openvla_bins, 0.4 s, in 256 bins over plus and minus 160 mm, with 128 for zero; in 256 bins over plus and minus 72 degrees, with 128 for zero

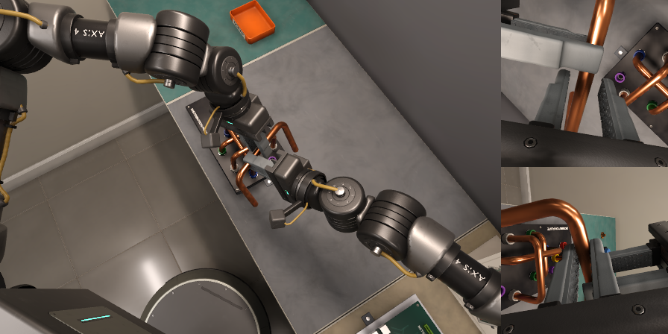R 4 -10 687, -72 -35 60, -37 -55 -75, 13. L 17 -39 696, 37 55 75, -72 -35 61, 30. Base. Camera 1745, -2 -34 -94

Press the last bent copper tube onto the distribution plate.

128 128 128 128 128 128 0 128 128 128 128 128 128 0 128 128 128
